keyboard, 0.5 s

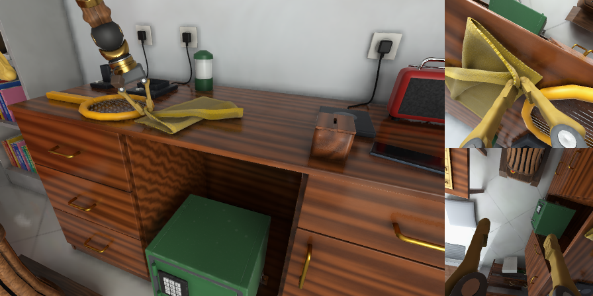R -311 67 279, 0 100 0, 37 0 93, 100. L -225 243 689, 29 95 10, -90 31 -29, 5. Camera 1043, 1 48 88, 100 -1 0

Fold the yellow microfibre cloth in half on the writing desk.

L> a24 f6 s2 e2 z9
